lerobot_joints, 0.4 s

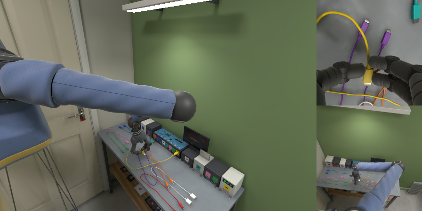R joints 75 43 -110 113 -65 -34 173, 636 -222 51, 20 -5 -98, 94 -26 21, 6, tips 0 -18 159, 15 7 161, -15 15 161. Torso joints 891. Base. Camera 37 -882 814, 69 60 -41, 66 -75 1
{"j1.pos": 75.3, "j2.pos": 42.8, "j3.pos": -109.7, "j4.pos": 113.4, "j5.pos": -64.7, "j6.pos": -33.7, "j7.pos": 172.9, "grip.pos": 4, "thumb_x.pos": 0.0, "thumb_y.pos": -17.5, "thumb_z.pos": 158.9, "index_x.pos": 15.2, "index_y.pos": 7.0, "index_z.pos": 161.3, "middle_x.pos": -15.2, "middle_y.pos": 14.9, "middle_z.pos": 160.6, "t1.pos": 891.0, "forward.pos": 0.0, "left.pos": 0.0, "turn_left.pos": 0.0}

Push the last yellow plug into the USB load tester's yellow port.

{"j1.pos": 61.2, "j2.pos": 44.5, "j3.pos": -91.1, "j4.pos": 112.0, "j5.pos": -75.3, "j6.pos": -39.4, "j7.pos": 173.6, "grip.pos": 0, "thumb_x.pos": 0.0, "thumb_y.pos": 3.8, "thumb_z.pos": 145.1, "index_x.pos": 15.2, "index_y.pos": -11.4, "index_z.pos": 148.7, "middle_x.pos": -15.2, "middle_y.pos": -4.5, "middle_z.pos": 149.8, "t1.pos": 890.6, "forward.pos": 0.0, "left.pos": 0.0, "turn_left.pos": 0.0}
